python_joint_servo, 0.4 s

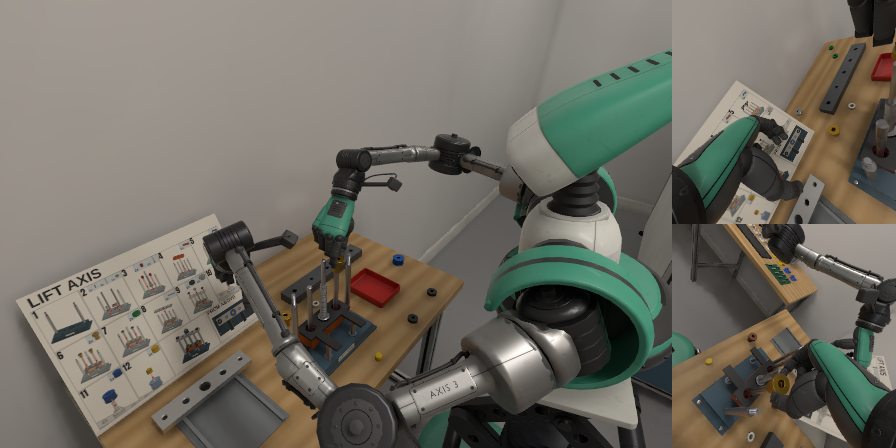R joints 101 27 -81 94 107 -66 -31, 467 59 994, 5 -1 -100, -9 100 -1, 16, tips 15 24 124, 15 66 125, 7 45 63, -10 43 56, -22 42 51. L joints 71 47 -43 87 79 -77 -17, 604 218 964, 0 -1 -100, -71 71 0, 66, tips 16 -6 124, 24 -87 125, 7 -88 125, -10 -40 66, -22 -40 59. Torso joints 212. Base. Camera 160 678 1498, 39 -77 -51, -89 -46 1
right.servo_j([1.757, 0.478, -1.422, 1.649, 1.871, -1.147, -0.537])
right.gripper.move(0.016)
right.move_thumb(0.015, 0.024, 0.124)
right.move_index(0.015, 0.066, 0.125)
right.move_middle(0.007, 0.045, 0.063)
right.move_ring(-0.010, 0.043, 0.056)
right.move_little(-0.022, 0.042, 0.051)
left.servo_j([1.235, 0.821, -0.752, 1.514, 1.378, -1.342, -0.289])
left.gripper.move(0.066)
left.move_thumb(0.016, -0.006, 0.124)
left.move_index(0.024, -0.087, 0.125)
left.move_middle(0.007, -0.088, 0.125)
left.move_ring(-0.010, -0.040, 0.066)
left.move_little(-0.022, -0.040, 0.059)
torso.move(0.212)
base.move(0.000, 0.000, 0.000)

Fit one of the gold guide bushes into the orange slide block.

right.servo_j([1.794, 0.607, -1.544, 2.024, 1.298, -0.897, -0.228])
right.gripper.move(0.001)
right.move_thumb(0.016, 0.037, 0.121)
right.move_index(0.016, 0.054, 0.122)
right.move_ring(-0.010, 0.043, 0.055)
left.move_thumb(0.015, -0.007, 0.125)
left.move_index(0.024, -0.088, 0.125)
left.move_ring(-0.010, -0.040, 0.065)
left.move_little(-0.021, -0.039, 0.058)
